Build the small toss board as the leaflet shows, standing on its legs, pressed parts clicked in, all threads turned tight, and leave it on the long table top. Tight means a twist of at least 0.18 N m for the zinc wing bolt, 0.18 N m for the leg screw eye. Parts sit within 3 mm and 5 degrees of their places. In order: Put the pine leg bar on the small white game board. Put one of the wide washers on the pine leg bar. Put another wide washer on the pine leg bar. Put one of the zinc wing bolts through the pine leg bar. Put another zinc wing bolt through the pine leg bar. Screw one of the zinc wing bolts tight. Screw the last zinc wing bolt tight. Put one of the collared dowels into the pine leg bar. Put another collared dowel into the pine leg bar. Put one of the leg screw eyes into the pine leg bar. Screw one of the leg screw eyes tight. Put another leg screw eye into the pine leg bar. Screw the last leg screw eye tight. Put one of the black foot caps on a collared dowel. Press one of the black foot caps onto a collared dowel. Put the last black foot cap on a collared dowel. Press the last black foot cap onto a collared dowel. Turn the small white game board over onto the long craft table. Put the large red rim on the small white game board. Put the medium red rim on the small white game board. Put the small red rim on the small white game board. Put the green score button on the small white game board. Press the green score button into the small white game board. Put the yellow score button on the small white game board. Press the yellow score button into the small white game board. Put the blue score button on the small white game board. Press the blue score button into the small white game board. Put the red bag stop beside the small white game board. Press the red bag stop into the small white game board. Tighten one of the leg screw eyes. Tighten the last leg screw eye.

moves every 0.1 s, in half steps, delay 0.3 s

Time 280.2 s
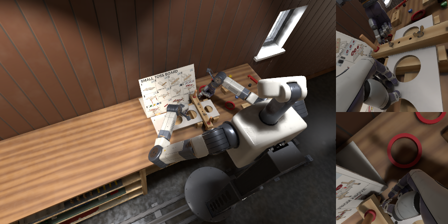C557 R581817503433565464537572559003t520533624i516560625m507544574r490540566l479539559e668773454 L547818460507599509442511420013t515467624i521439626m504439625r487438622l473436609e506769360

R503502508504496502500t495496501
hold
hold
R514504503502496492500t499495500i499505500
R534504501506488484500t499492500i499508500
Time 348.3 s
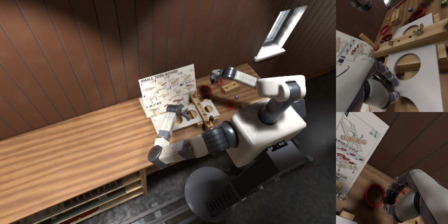C557 R596787509500600500469500595014t515531624i524561625m507561625r490543556l478542551e684756468 L546819460506599509442511420013t514468625i521439626m504439625r487438622l473436609e506768360

R429502473500492500500
R458502484500496500500
R482500495
hold
hold
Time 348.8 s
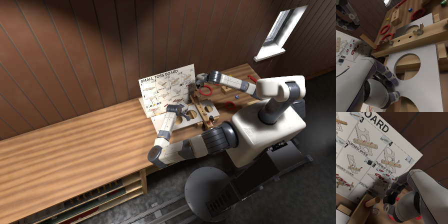C557 R570787498500600500459500591014t515531624i524561625m507561625r490543556l478542551e662758468 L546819460506599509442511420013t514467625i521439626m504439625r487438622l473436609e506769360

hold
R500506500 Lt505498499
R500512500502500499500t502518494m499488494
R500520500503500498500e503500498
R500524500505500497500 Lt505499500
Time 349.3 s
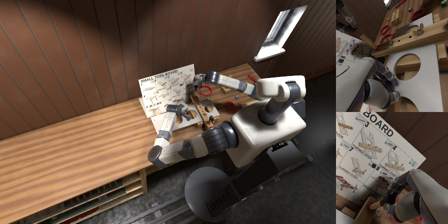C557 R568787497500600500459500591014t515531624i524561625m507561625r490543556l478542551e659758468 L546819460506599509442511420013t514468625i521439626m504439625r487438622l473436609e506769360

R501520502
R502516499
R501512502
R501510502
R499508503
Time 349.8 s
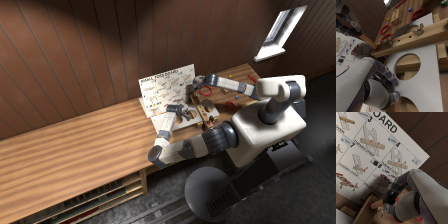C557 R568791497502600503459498591014t516531624i524561625m506560625r490543556l478542551e660759467 L546819460506599509442511420014t514468624i521439626m504439625r487438622l473436609e506768360

hold
hold
R501502502 Lt505498501
hold
hold
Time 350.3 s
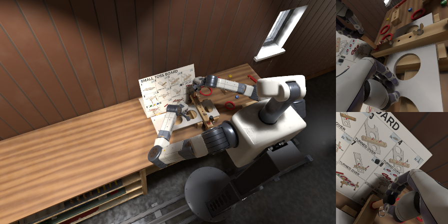C557 R568793497502600503459498591014t516531624i524561625m506560625r490543556l478542551e660760467 L546819460506599509442511420014t514468624i521439626m504439625r487438622l473436609e506768360

hold
R499506503
R501512502
R501514502
R501512502t500514496i499494498m500492496
Rt500505499i500498500m500497499
Rt500499500i500501500m500501500 Lt505498499
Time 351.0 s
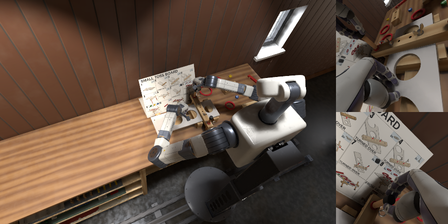C557 R568794497502600503459498591014t516531624i524561625m506560625r490543556l478542551e660760467 L546818460506599509442511420013t514468625i521439626m504439625r487438622l473436609e506768360

R499502503t500497500i500503500m500503500
Rt500495500i500505500m500505500
Rt499491500i500511500m500511500r500498503l501498503
Rt499493500i500508500m500509500r500499503l500499503 Lt505498500
Rr500498507l501498505
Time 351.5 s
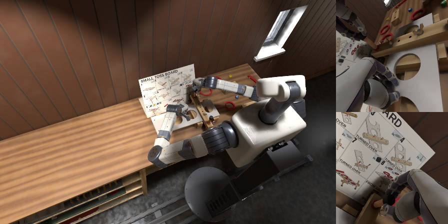C557 R568795497502600503459498591018t516529624i524563625m506562625r490543556l478542551e660761466 L546819460506599509442511420013t514468624i521439626m504439625r487438622l473436609e506768360

Rt500499500m500501500r500500504l500499502
Rr500500504l500500502
Rr500500502l500500502
Rr500500502
hold
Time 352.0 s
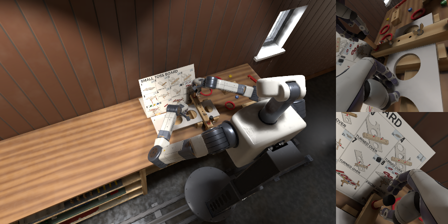C557 R568795497502600503459498591036t515521624i524572625m506573625r490541562l478540556e660761466 L546819460506599509442511420014t514468624i521439626m504439625r487438622l473436609e506768360

Rr500499501l501500501
Rr500499501
Rl500500501
R501498502r500500501
R501486502l500499501
R498474504
R493476514
R489486527 Lt506497500
R487496530
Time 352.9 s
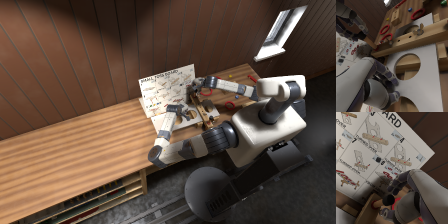C557 R568794497502600503459498591036t515521624i524572625m506572625r490540566l478539559e660760466 L546819460506599509442511420014t514468624i521439626m504439625r487438622l473436609e506768360

R489504527
R494512516
R498518508
R501524504
R502530503t501505499
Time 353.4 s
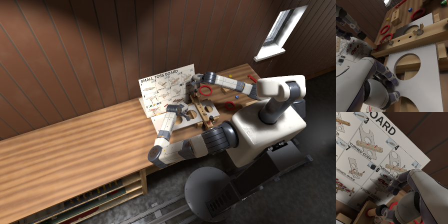C557 R566791502502600503459498591037t515520624i524572625m506572625r490540566l478539559e657758468 L546819460506599509442511420013t515468624i521439626m504439625r487438622l473436609e506768360

R503530505502500499500t501506500
R503528505t502507500
hold
Rt502506500
Rt503506500
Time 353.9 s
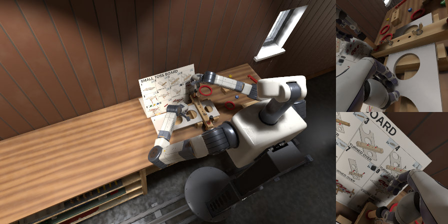C557 R565791502502600503458498591039t514518624i524572625m506572625r490540566l478539559e656758468 L546819460506599510442511420012t514467624i521439626m504439625r487438622l473436609e506768360

Rt503506500
hold
Rt503506500
Rt504506500
Lt507499500
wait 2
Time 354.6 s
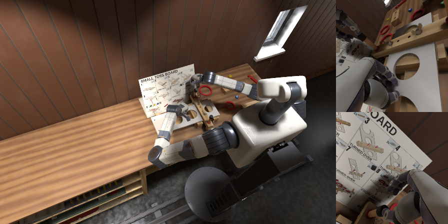C557 R565791502502600503458498591036t514521624i524572625m506572625r490540566l478539559e656758468 L546818460506599510442511420012t514466624i521439626m504439625r487438622l473436609e506768360

Lt507500501
hold
Rt504504500
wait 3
Rt504504500
Lt507501500
Rt504504500
Rt504504500
Rt503504501
Lt508501501
hold
Lt508502501
R503524505 L504514499
R503518505 L504506499
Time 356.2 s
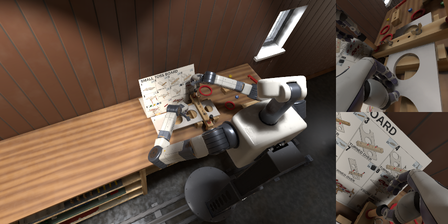C557 R565791503502600503458498591035t515522625i524572625m506572625r490540566l478539559e656758468 L546818460506599510442511420013t514467624i521439626m504439625r487438622l473436609e506768360

R502508503t503504499e505498504 L502494499
R501490504 L502474499
R501470502 L500462500502500499500t504500500
R500454500t500501499 L499462498t498499500
R501452497t498498500 L499478498t495499499
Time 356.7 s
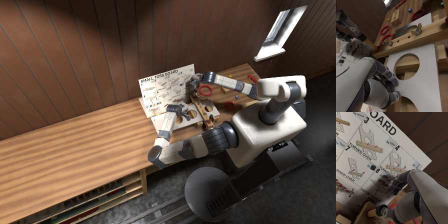C557 R565791503502600502458499591035t516522625i524572625m506572625r490540566l478539559e657758468 L547818460506599509441511420015t517469625i521439626m504439625r487438622l473436609e506768359

R500460500t497497500 L499490498t495499499
R500474500
Rt499498500 Lt498500500
R500498500
hold
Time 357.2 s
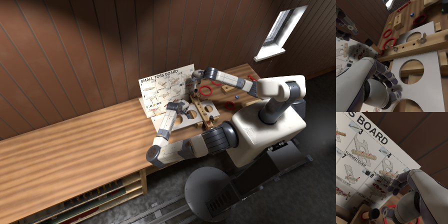C557 R566781503502600504458497591034t516523624i524572625m506572625r490540566l478539559e656754471 L547811460507599510441512420014t517468624i521439626m504439625r487438622l473436609e504766359

hold
hold
hold
Rt500497500i500504501m500501500
Rt499489502i499514503m500508502r500498508l501499503
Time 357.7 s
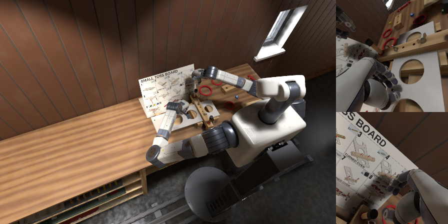C557 R565780503502600504458498591035t515521624i524572625m506572625r490540566l478539559e655754471 L546811460507599510442512420014t515468624i521439626m504439625r487438622l473436609e503766359

Rt500477501i498521502m499520502r499506534l501499520
Rt500472499i497527498m498527501r497537553l498518543
Rt500478497i498520496m498525498r498558545l492552543
Rr499553521l492564521
R500500500r500530503l495542501
Rr500516498l500519493
